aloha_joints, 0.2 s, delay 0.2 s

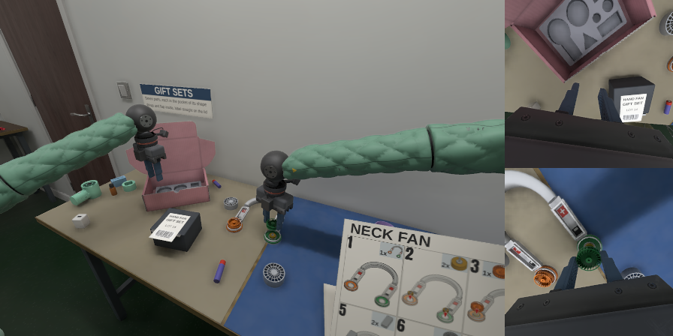R joints 105 9 -109 100 -78 71 -73, 669 187 69, 0 -1 -100, -34 -94 1, 42. L joints 37 79 -22 108 86 -107 13, 630 626 170, 0 0 -100, -17 -98 0, 36. Torso joints 564. Base. Camera 146 44 550, 82 34 -46, 38 -92 0
[0.649, 1.387, -0.389, 1.891, 1.502, -1.861, 0.225, 0.33, 1.826, 0.154, -1.905, 1.742, -1.368, 1.246, -1.279, 0.38, 0.564, 0.000, 0.000, 0.000]

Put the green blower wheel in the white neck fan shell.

[0.648, 1.389, -0.389, 1.892, 1.503, -1.860, 0.226, 0.33, 1.804, 0.143, -1.917, 1.737, -1.394, 1.228, -1.269, 0.33, 0.564, 0.000, 0.000, 0.001]
